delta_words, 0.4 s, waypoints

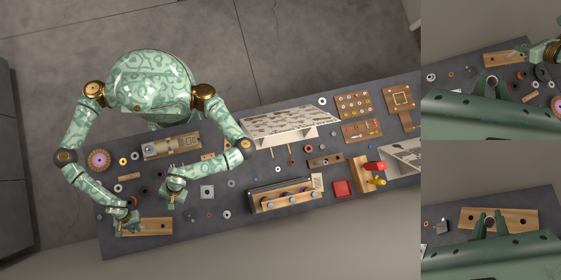R -349 1242 -283, 20 75 -63, -95 1 -30, 19. L -169 1121 -152, -23 76 -61, -94 0 35, 19. Base. Camera 1405, 1 99 12, 100 -1 0

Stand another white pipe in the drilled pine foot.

R right 6 down 7 near 17 tipaway 7 tipleft 3 close 18 L right 0 close 19 B500500500
